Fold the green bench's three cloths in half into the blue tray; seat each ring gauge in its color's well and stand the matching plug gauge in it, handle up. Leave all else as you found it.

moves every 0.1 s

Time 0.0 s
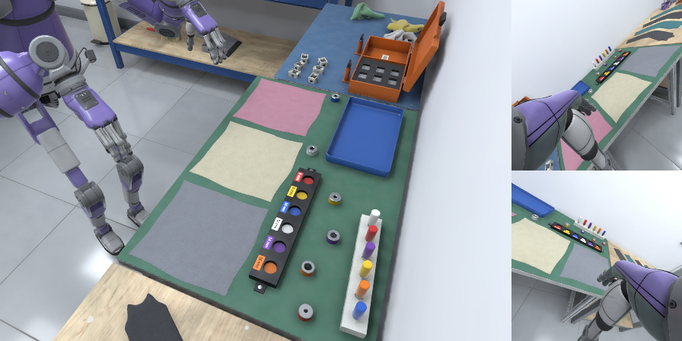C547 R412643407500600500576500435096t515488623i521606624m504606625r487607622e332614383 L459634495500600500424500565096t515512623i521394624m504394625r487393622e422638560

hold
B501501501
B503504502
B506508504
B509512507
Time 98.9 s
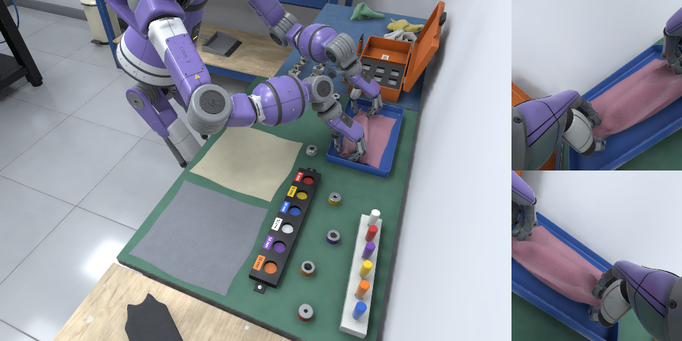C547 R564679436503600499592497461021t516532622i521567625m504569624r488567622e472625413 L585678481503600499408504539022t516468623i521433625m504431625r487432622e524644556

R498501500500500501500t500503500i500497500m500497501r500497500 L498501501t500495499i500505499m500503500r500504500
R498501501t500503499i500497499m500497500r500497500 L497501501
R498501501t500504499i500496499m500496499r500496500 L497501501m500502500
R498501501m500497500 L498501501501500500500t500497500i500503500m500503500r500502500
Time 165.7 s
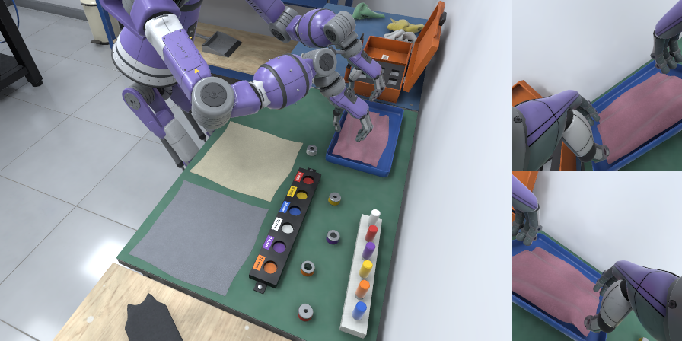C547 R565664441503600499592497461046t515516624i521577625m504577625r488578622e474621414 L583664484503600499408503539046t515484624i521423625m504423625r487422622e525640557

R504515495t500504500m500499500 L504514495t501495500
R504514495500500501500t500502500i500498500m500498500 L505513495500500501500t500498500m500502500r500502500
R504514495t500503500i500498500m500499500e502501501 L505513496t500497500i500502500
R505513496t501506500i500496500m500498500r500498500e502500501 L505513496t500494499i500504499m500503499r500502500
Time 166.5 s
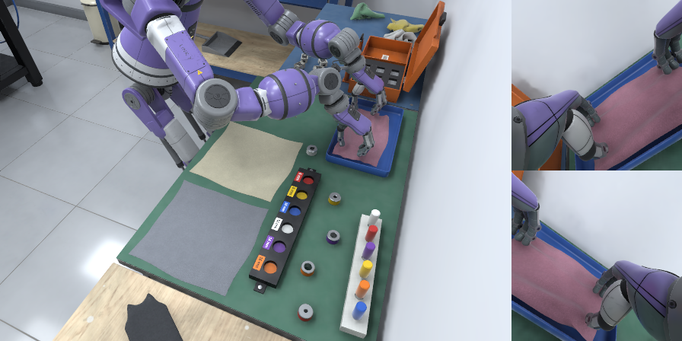C547 R568674437502600499592498461039t515520624i521574625m504574625r488574622e475623416 L587674481502600499408502539040t515480624i521426625m504426625r487425622e524641554

R501506499 L501506500500500500500
R501505500 L500506500
R501505500 L500506499
R500506500 L500506499
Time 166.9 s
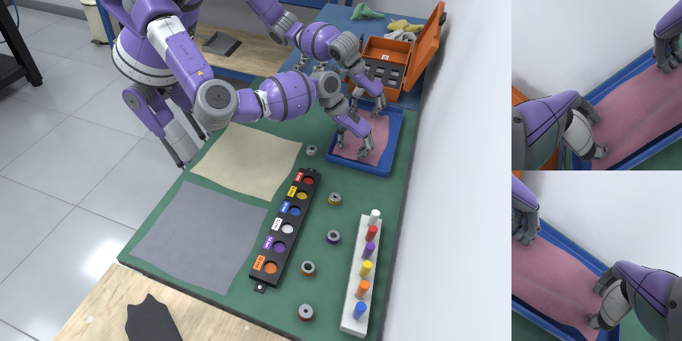C547 R568677437502600499592498461039t515520624i521574625m504574625r488574622e475624417 L587677481502600500408502539040t515481624i521426625m504426625r487425622e523642553

R500506499 L501505500
R501505499 L501505500
R503503499 L502503499
R504501499 L504501498
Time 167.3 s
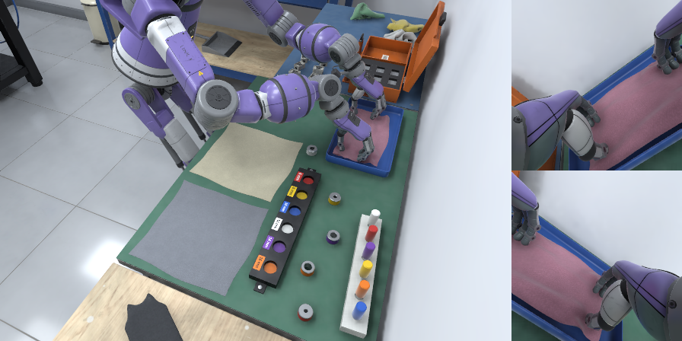C547 R569678437502600499592498461039t515520624i521574625m504574625r488574622e475625418 L587678480502600499408502539040t515481624i521426625m504426625r487425622e523642553

R505500498 L505501498
R505500498 L505501498
R505500498 L505501498t500499501
R506500497t500500501 L506501497
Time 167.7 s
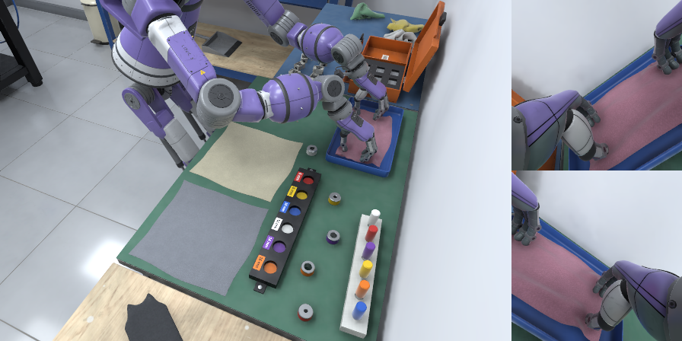C547 R571678436502600499592498461039t515520624i521574625m504574625r488574622e477624418 L590678480502600499408502539040t515481624i521426625m504426625r487425622e524641552

R506500497 L506501498
R506501498 L506501498
R505501498 L505501498t500499500
R505500498 L505501498
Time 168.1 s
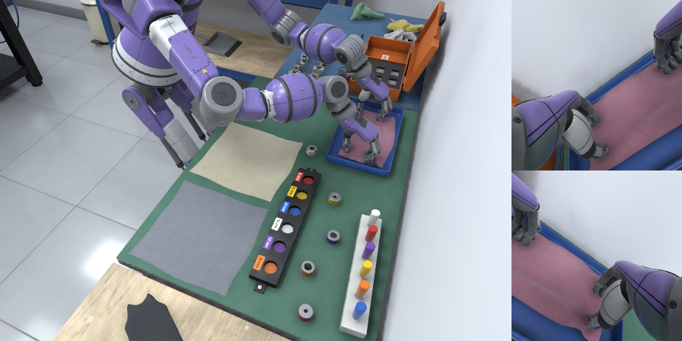C547 R573678435502600499592498461040t515519625i521574625m504574625r488574622e478624420 L592678479502600500408502539040t515481625i521426625m504426625r487425622e525640550

R503497498 L503498499t500499500
R501494500t500500499 L501494500500500499500
R499491500500500499500t500500499 L500490500499500498500
R498491501 L499490501
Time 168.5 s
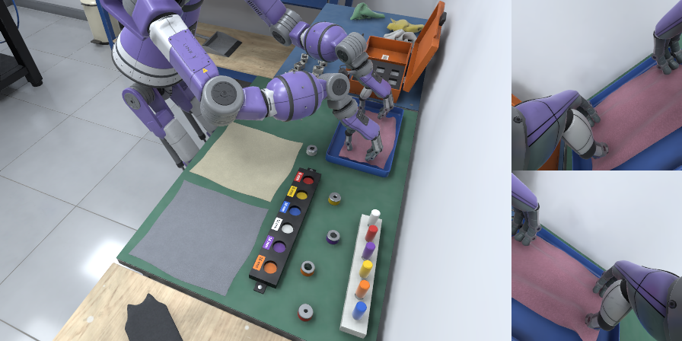C547 R574676435503600499592497461040t515519624i521574625m504574625r488574622e479623419 L592675478503600499408503539039t515480625i521426625m504426625r487425622e525639550

R494493502499500499500 L494494503
R490496505499500499500 L490497504500500499500
R487499505 L488498505e496505512
R487499505500500499500 L487498506e496504512
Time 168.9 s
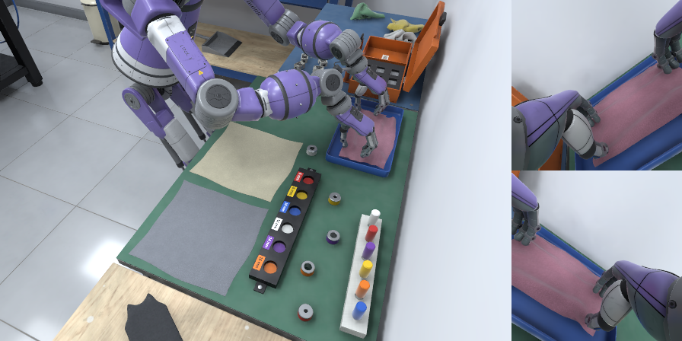C547 R569674436504600498592496461040t515519624i521574625m504574625r488574622e476624417 L588674480504600499408505539039t515480625i521426625m504426625r487425622e524641553

R488499506 L487499506499500499500
R489498505 L488500505
R492500503 L493500503
hold
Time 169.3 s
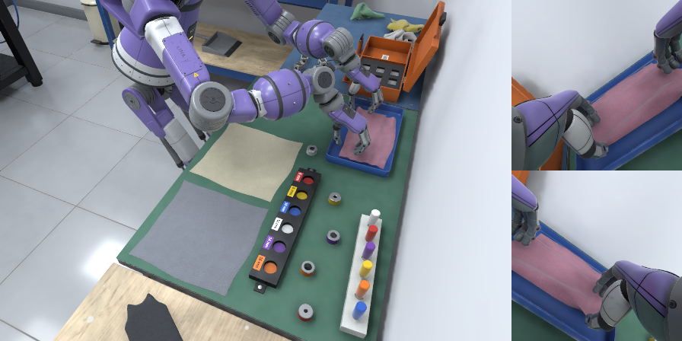C547 R565674438505600498592495461040t515519624i521574625m504574625r488574622e472624415 L584674482505600498408506539039t515480625i521426625m504426625r487425622e522643557

hold
hold
R500502501t500502500i500499500r500499500 L499502500t500499499i500502500m500501500r500501500
R498505502t500506500i500496500m500498500r500498500 L498504500t500498499m500503500r500503500
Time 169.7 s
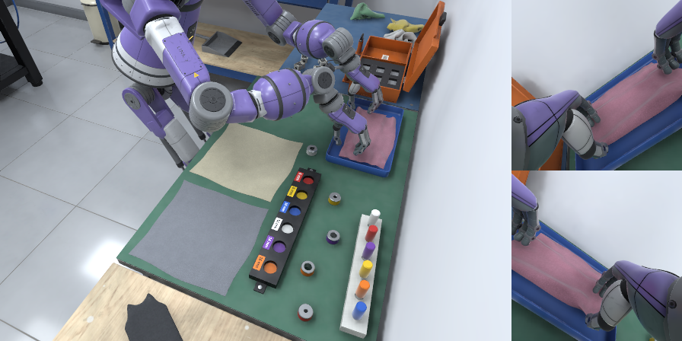C547 R565674438505600498592495461038t515520624i521573625m504574625r488574622e472625415 L584674482505600498408506539038t515479624i521427625m504426625r487426622e522643557

R497507503t500500501i500499500m501500500 L497506500t500496499i500501500m500501500
R498506502t500504500i500497500m500498500e499500499 L497506500t500492499i500503500m500501500
R499505502t500499500i499500500m500498500 L498506500t500500501i500501500
R500503500 L499504501t500497500i500503500m500503500
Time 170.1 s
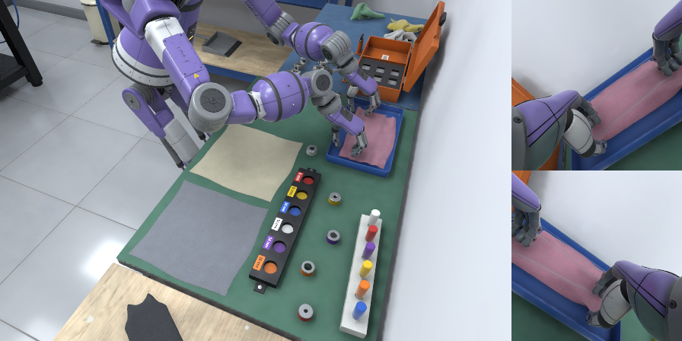C547 R565676439505600498592495461033t515523624i521571625m504572625r488573622e472625415 L583677482505600498408506539032t515475624i521429625m504428625r487428622e521644557

R500503500t500499500i500501500 L500504501t500504501i500499500m500501500
R500504500 L500504500i500499500
R500504500 L500504500t500503500m500499500
R500504500 L500503500
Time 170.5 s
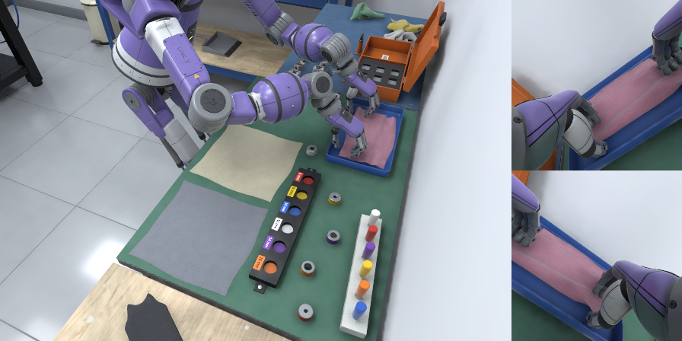C547 R565678439504600498592495461034t515522624i521572625m504571625r488573622e472626416 L583678482505600498408506539034t515478624i521428625m504429625r487428622e520644557

R500503501 L500503500
R499503501 L500503500
hold
R500502500
L500503500
Rt500499500
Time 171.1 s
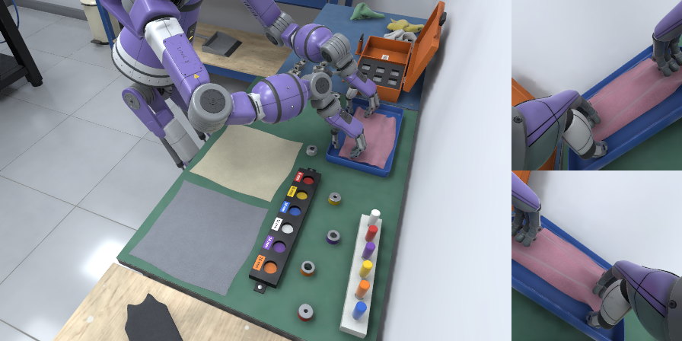C547 R565679439505600498592495461034t515523624i521572625m504571625r488573622e472626416 L583678482505600498408506539034t515478624i521428625m504429625r487428622e520644557

Rt500501500i500498500m500498500r500498500 Lt500499500i500502500m500501500r500501500
R501502499t500504500m500499500r500494500 Lt501496500r500505500
Rt501508499i500496499m500498500 L501503500t501492499i500504499m500502499r500505500
R502502499t501512498i500494499m500498500r500495500 L502503500t501489498i500505499m500503499r500504500
Rt500507499i500496500 L503503499t501493499i500503500r500503500
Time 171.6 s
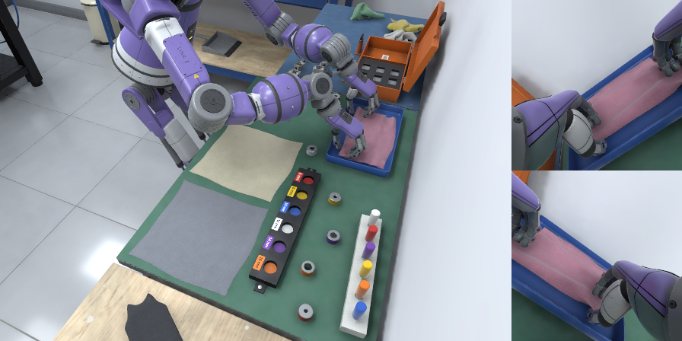C547 R565679439504600498592495461024t516529623i521567625m504569625r488567622e472626416 L583679482505600498408505539025t515472623i521432624m504431624r487433622e520644557

R502501499t500507498i500495499m500497499r500497500 Lt500494499i500503500m500503500
R502501499t500506498i500496499m500497499r500497500 L501502499t500495499i500503500m500503500r500502500
R502500499t500505499i500496499m500497500 L501502499t500494499i500503499m500503500r500502500
R502500499 L502501499i500503499m500503500r500503500
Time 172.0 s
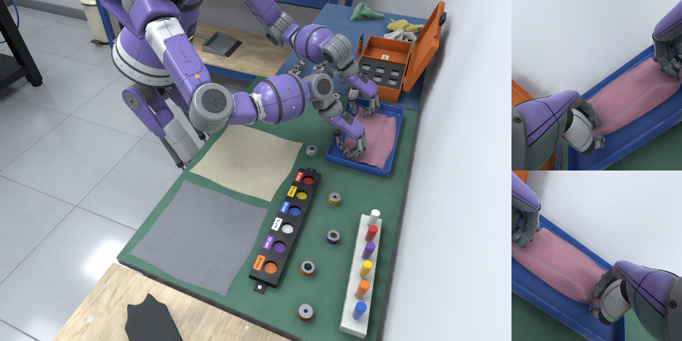C547 R566679439505600498592495461012t516537621i521562624m504566624r488563622e472626417 L584679482505600498408506539015t516465622i521436624m504434624r487436622e521644556

Ri500498500m500498500r500499500 Lt500497500i500503500m500503500
R501500499t500502500i500498500m500498500r500498500 L501501500r500502500
R502500499t500503500i500498500m500498500r500497500 L501501500t500497500i500503500m500502500r500502500
Ri500498500m500498500 L502501499t500497499i500503499m500502500r500503500
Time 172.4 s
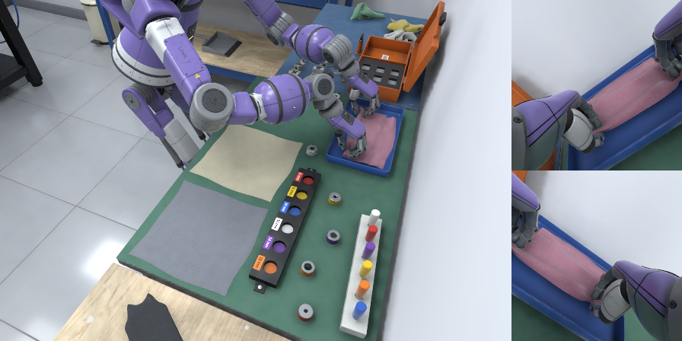C547 R566679438505600498592495461008t516538622i521560624m504563624r488561622e473626417 L585679482505600498408506539010t516463622i521439624m504437624r487439622e521644556

R502500500t500503499i500497500m500498500r500498500 Lt500496499i500503499m500503500
R502500499t500503499m500498500r500498500 L502501499i500503499r500502500
Ri500497499m500498500
R501501499t501503499m500498500r500498500 L502501499i500503500r500501500
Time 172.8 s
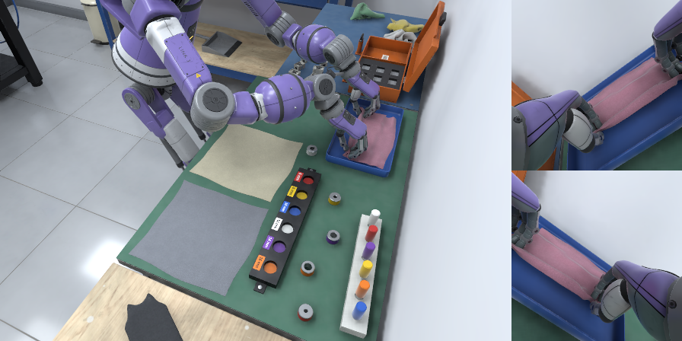C547 R567679438504600498592495461004t515540622i521558624m504561624r488558622e473626417 L585679481505600498408506539006t516461622i521440624m504439624r487441622e521644556

R502501499 Lt500497499m500501500
L502501500t500496499m500501500r500501500
R502500499t500502500 L502501500m500502500r500501500
R502500499i500498500 L502501499i500502499
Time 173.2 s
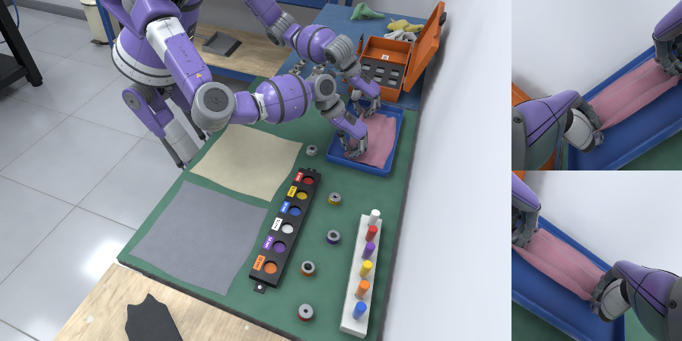C547 R567679438504600498592495461001t516542621i521557624m504559624r488557622e474626417 L586679481505600498408506539005t516461622i521441624m504440624r488442622e521644555

R502500499 L502501499i500503499r500501500
Rt500502500m500499500r500499500 Lt500495499
Ri499498499
R501501500t500503499i499497499m500498500r500498500 L501502500r500501500
Lm500502500
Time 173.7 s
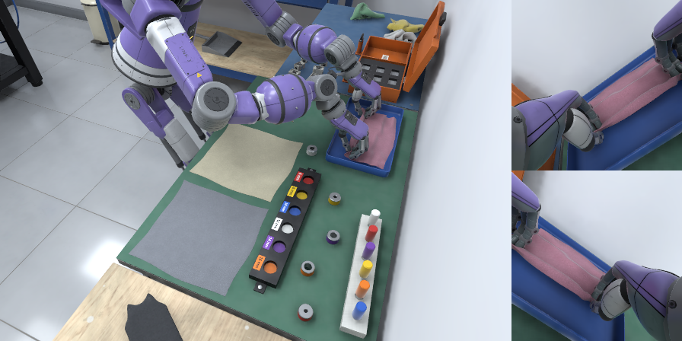C547 R568679438505600498592495461001t516542622i521557624m504559624r488556622e474626417 L586679481505600498408506539004t515460622i521442624m504441624r488444622e522643555

hold
Li500503500
Lt501495499r500501500
Li500504499
Lm500502500
Lt501494498i500504499m500503499r500501500
hold
R500500499 L500501501r500501500
R500499499 L501500501
R501497499 L501498501
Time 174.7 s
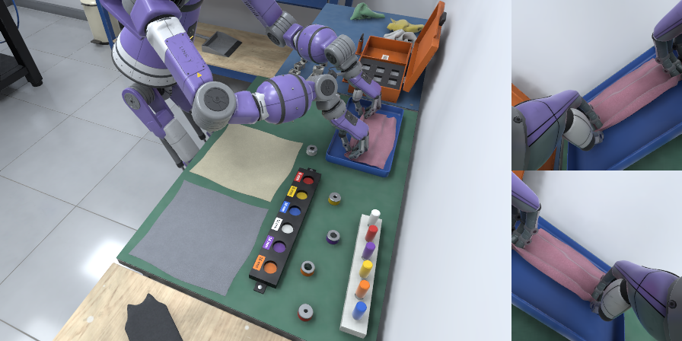C547 R568679438504600498592495461000t516542622i520556624m504558624r488555622e474626417 L586679481505600498408506539003t515460623i521443625m504442625r488446622e522643555

R502495500 L501496500i499505498
R502493500 L501494500
R501493500m500499500 L502493499
R501493499 L502492499
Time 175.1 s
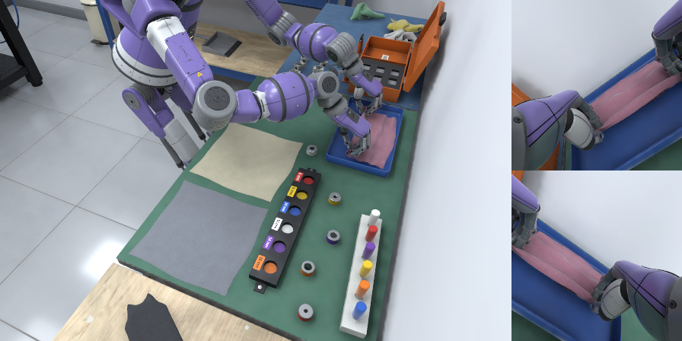C547 R569676438505600498592495461000t516542622i520556624m504558624r488555622e475625417 L587676481505600498408506539002t516459622i521443625m504442624r488446622e522643554

R501492499 L501492499
R501492499t500504499 L501492500i500504499
R501491500 L501491500
R501490500500500499500r500499500 L501489500
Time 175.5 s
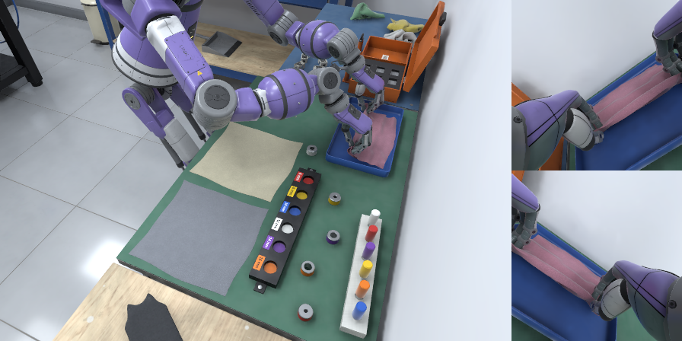C547 R569673437505600498592495461000t516542622i520557624m504557624r488555622e475624416 L587673480505600498408506539002t516459622i521443625m504442624r488446622e523642554

R501488500i500496499 L501488500500500499500
R500487500499500499500m500499500 L501487501r500501500
R500486500499500499500e501493496 L500486501500500499500
R500486500e500492495 L500485501499500499500
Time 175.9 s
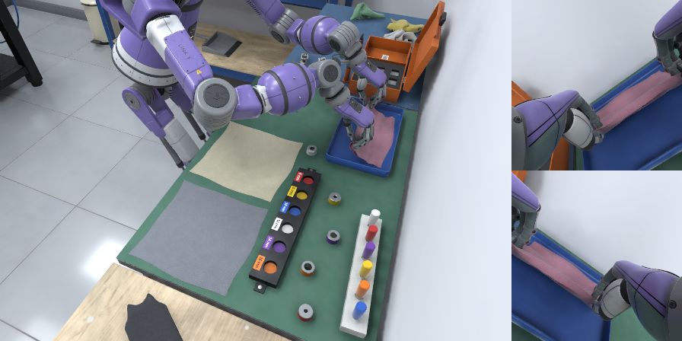C547 R569667437506600497592493461000t516542622i521556624m504557625r488554622e475622415 L588667481506600498408507539002t516459622i521443625m504443624r487447622e525641554

R500486500500500499500 L500486500499500499500
R499486501499500498500m500499499r500499500 L500486500499500499500
R499486501 L500486501500500498500
R499486500 L500486501
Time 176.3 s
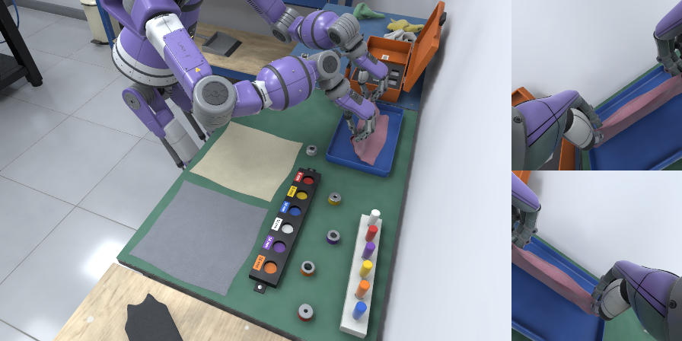C547 R569661438508600496592491461000t516542622i521556624m504557624r488553622e475619414 L588661481509600497408509539002t516459622i521443625m504443624r488447622e526639554

R499486500500500499500m500499500 L499487501500500499500
R498486501 L498487501499500499500e504496504
R496487502499500499500 L496487502
R496488503499500499500 L495487503500500499500
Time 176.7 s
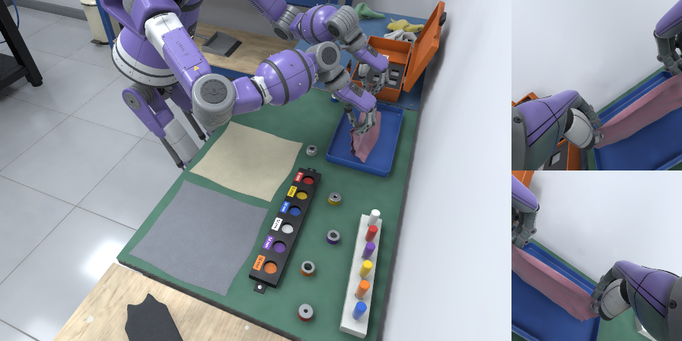C547 R568656438510599496592489461000t516542622i521556624m504556624r488553622e475618413 L587656481510599496409511539002t516459622i521443625m504443624r488447622e527638555

R495488502500500499500 L495487503
R495488502500500499500 L495488503499500499500
R494488503 L495488503499500499500
R495489503499500499500 L495489503
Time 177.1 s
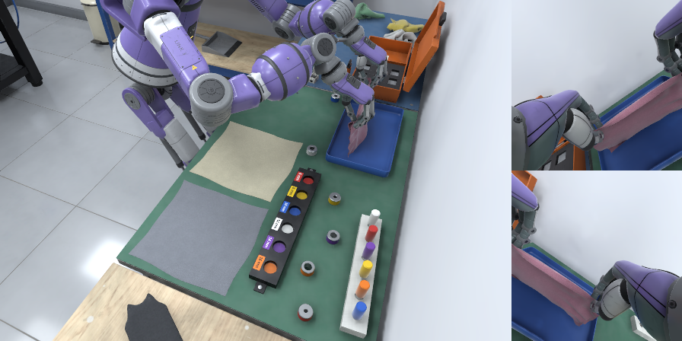C547 R566651439511599495591488461000t516542622i521556624m504556624r488553622e474617411 L585651482512599495409513539002t516459622i521443625m504443624r488447622e527638557

R496490502 L496490503500500499500
R497493501 L498493502
R498495501 L499496501
Ri500496499 L499498500
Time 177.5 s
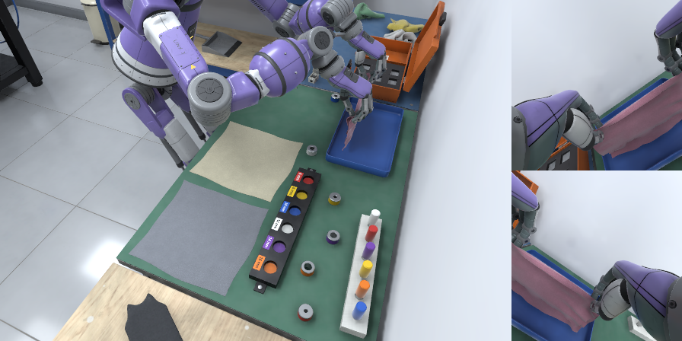C547 R565647440512599495591487461000t516542622i521556624m504556624r488553622e474616411 L584647483513599495409514539002t516459622i521443625m504443624r488447622e528637557

L499499500
R500500500500500499500t501504499
hold
Rt500505499i500496499
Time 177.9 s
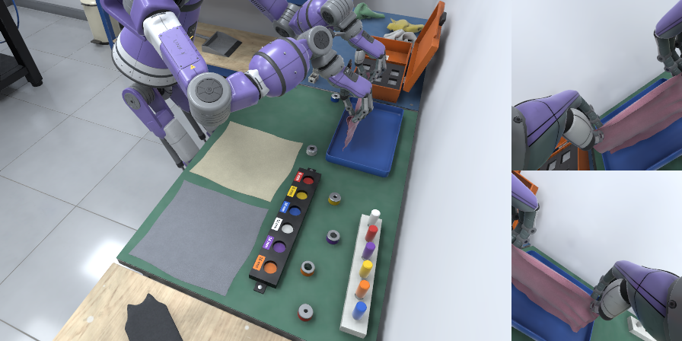C547 R565647440513599495591486461000t516542622i521556625m504556624r488553622e473616411 L583647483513599495409514539002t516459622i521443625m504443624r488447622e528637557

Rm500499500
Rr500499500
Rt500506498i499494498m500498499
hold
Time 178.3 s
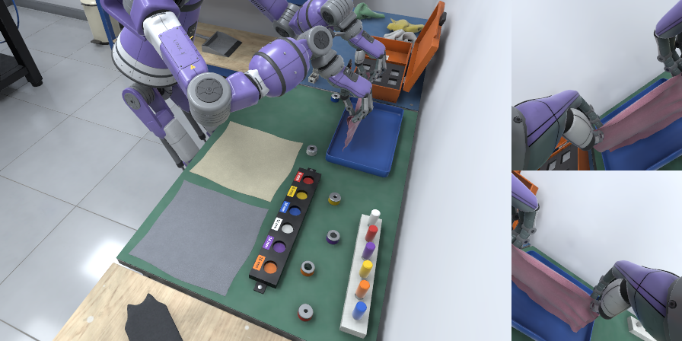C547 R565647440513599495591486461000t516543623i521556625m504556625r488553622e473616411 L583647483513599495409514539002t516459622i521443625m504443624r488447622e528637557

hold
hold
hold
hold
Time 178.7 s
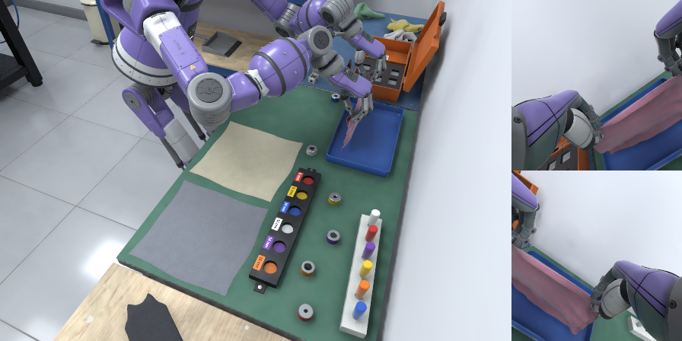C547 R565647440513599495591486461000t515543623i520556625m504556624r488552622e473616411 L583647483513599495409514539002t516459622i521443625m504443624r488447622e528637557

hold
hold
hold
R496501502 L496501502
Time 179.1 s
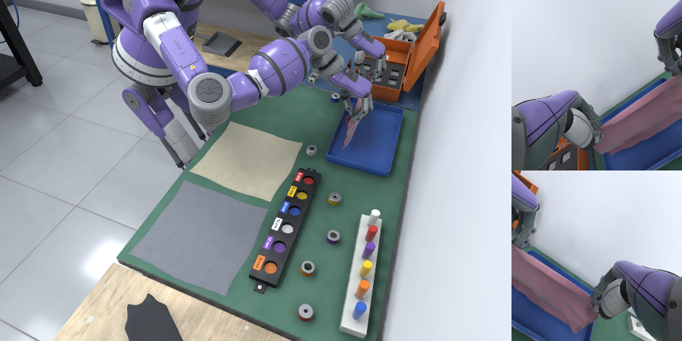C547 R565647440513599495591486461000t515543623i520556625m504556624r488552622e473616411 L583647483513599495409514539002t516459622i521443625m504443624r488447622e528637557

R493502503 L492503504
R491503504e496499497 L490504505
R491503504 L490504505
R491502504 L490504505
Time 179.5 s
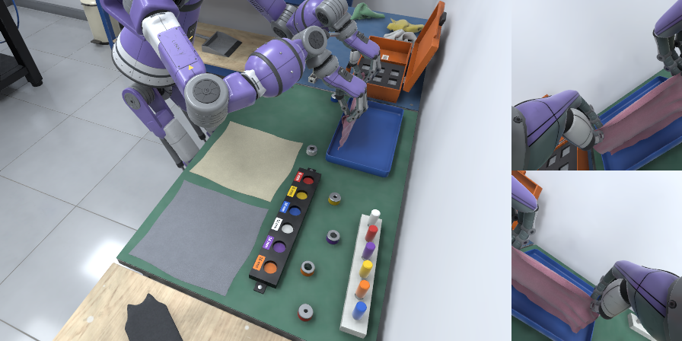C547 R562648441513599495591486461000t515543623i520556625m504556624r488552622e472616410 L580649485513599495409514539002t516459622i521443625m504443624r488447622e526639559

R491503504 L491503504
R494503503 L494503503
R497504501 L497504501
R499504500 L499505500
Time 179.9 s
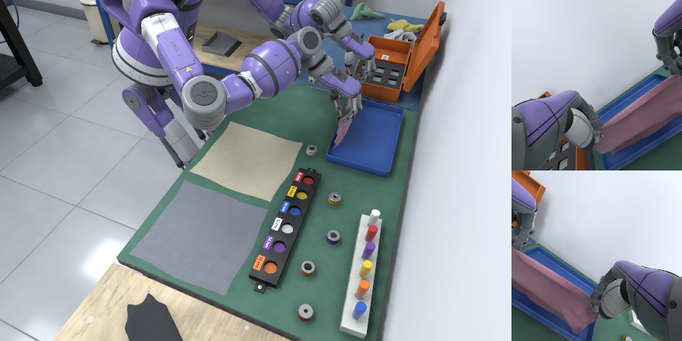C547 R559649443513599495591486461000t515543623i520556625m504556624r488552622e470617409 L577650486513599495409514539002t516459622i521443625m504443624r488447622e524641561

R500504500 L499505500
R502505499500500501500 L502505499
R505505498 L505505498
R507506497 L507505498500500501500
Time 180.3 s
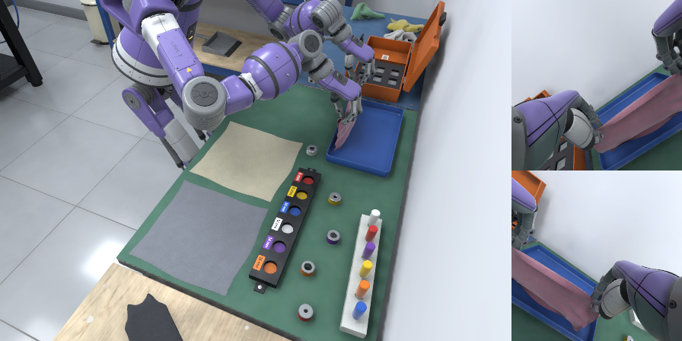C547 R560651442512599495591487461000t515543623i520556625m504556624r488552622e470618410 L578652486513599495409514539002t516459622i521443625m504443624r488447622e524641561

R507505497 L507505498
R506506497501500501500 L507505497
R505506498 L506506497
R502505499 L501506499501500501500
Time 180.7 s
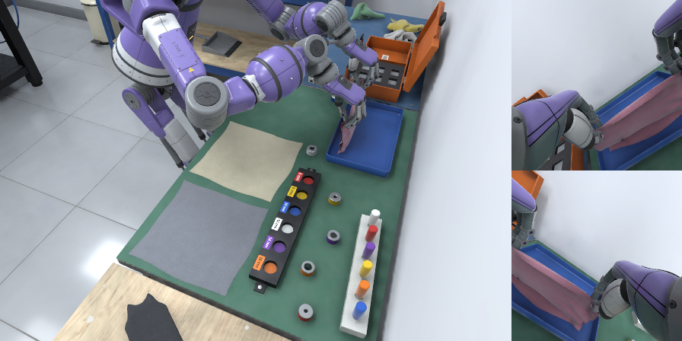C547 R562654441511599496591488461000t515543623i520556625m504556624r488552622e472618411 L580654485512599495409513539002t516459622i521443625m504443624r488447622e524641560

R497505501500500501500 L497505501
R495505502 L495505502
R494506502 L494506503
R494506502 L494506503500500501500
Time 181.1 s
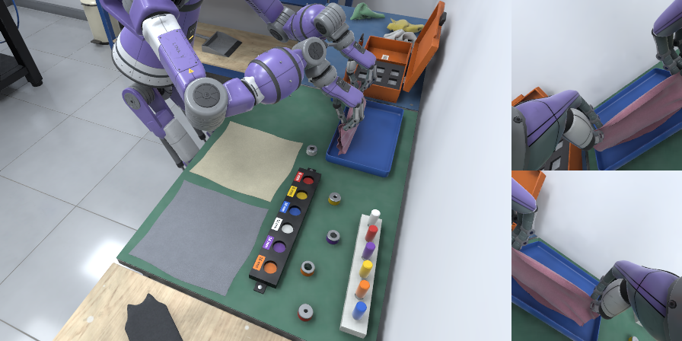C547 R561656442510599496592489461000t515543623i520556625m504556624r488552622e471619411 L579657486511599496409512539002t516459622i521443625m504443624r488447622e523642561

R495505502501500501500 L495505502
R497503501 L497503501
hold
hold
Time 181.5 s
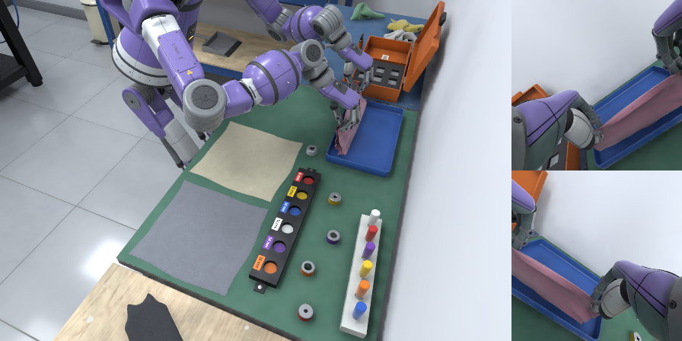C547 R559657442510599497592490461000t515543623i520556625m504556624r488552622e470620411 L577658486510599496409511539002t516459622i521443625m504443624r488447622e522643561

hold
hold
R500503500 L501502500
R501505500 L501504500
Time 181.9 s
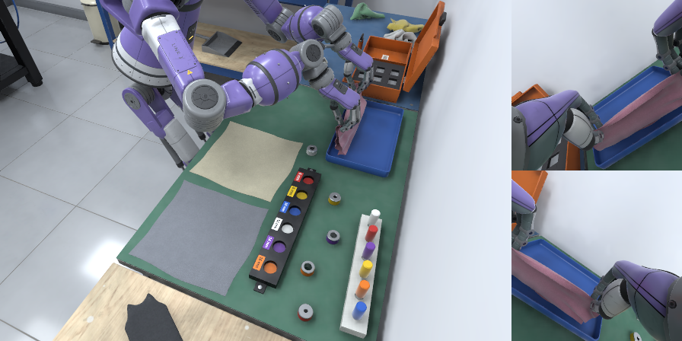C547 R559658442510599497592490461000t515543623i520556625m504556624r488552622e470620411 L577658486510599496409511539002t516459622i521443625m504443624r488447622e522643561

R501507500 L501505499
R502506499 L502505499
R504507498 L505506498500500501500
R508506497 L508507497
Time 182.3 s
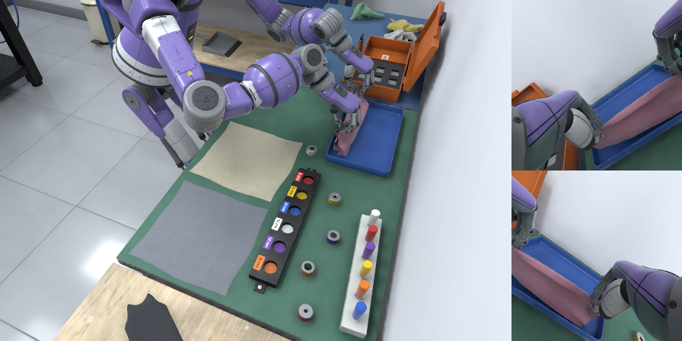C547 R560660442509600497592490461000t515543623i520556625m504556624r488552622e470621411 L578660486510599496409511539002t516459622i521443625m504443624r488447622e522643561

R509507496500500501500 L510506496501500501500
R510507495 L510507496501500501500
R510508495500500501500 L510508496
R510508496501501501500 L510509496500500501500
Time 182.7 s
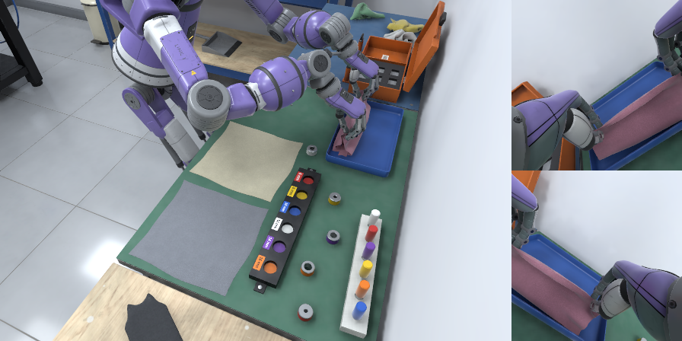C547 R564664440508600497592491461000t515543623i520556625m504556624r488552622e472622413 L583664484508600497408509539002t516459622i521443625m504443624r488447622e523642559

R510508496501500502500e507498503 L509509496501500502500
R509509496e507497503 L509509496
R509509496500500501500 L509509496500500501500
R509508496501501501500 L509508496500500501500
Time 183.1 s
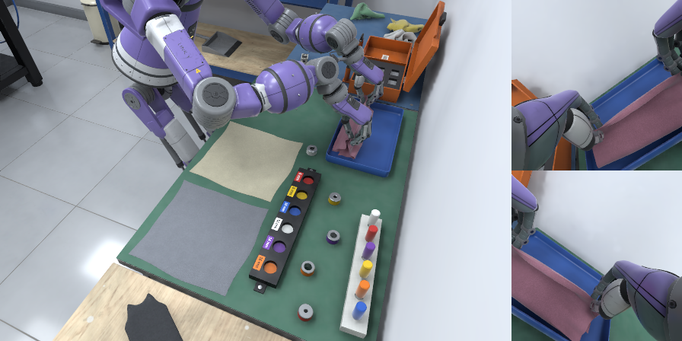C547 R568667438506600498592494461000t515543623i520556625m504556624r488552622e475621415 L586668482506600498408506539002t516459622i521443625m504443624r488447622e524641556

R506505498 L506505498
R502502499500500500500
L500500500
hold
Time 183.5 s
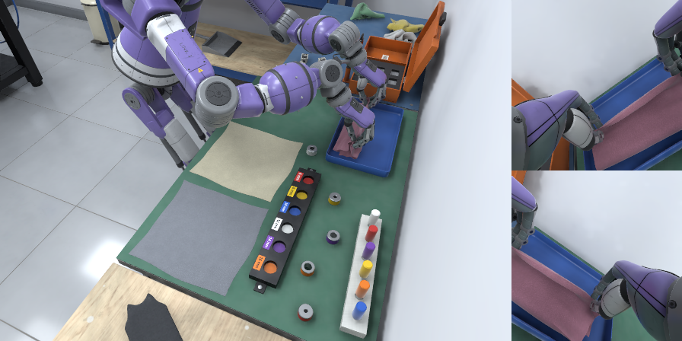C547 R570669438505600498592495461000t515543623i520556625m504556624r488552622e476621416 L588669482505600498408505539002t516459622i521443625m504443624r488447622e524641555

hold
R503501498 L504501498
R507503496500500501500 L508502496
R510503495 L511503495501500501500
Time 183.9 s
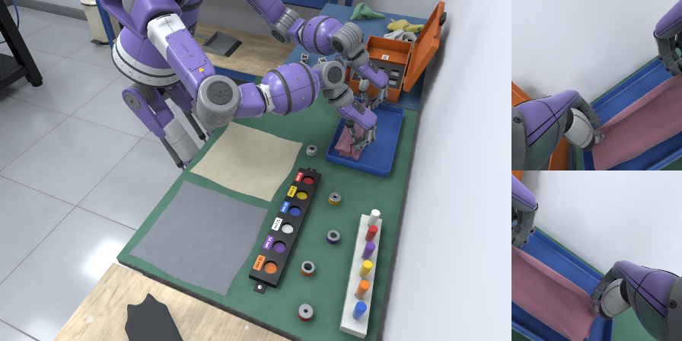C547 R571669437504600498592496461000t515543623i520556625m504556624r488552622e477621416 L590670481505600498408505539002t516459622i521443625m504443624r488447622e525640554

R511504495 L512504495
R510504495501500501500 L512504495
R510504495 L512503495500500501500
R508504496 L510503496
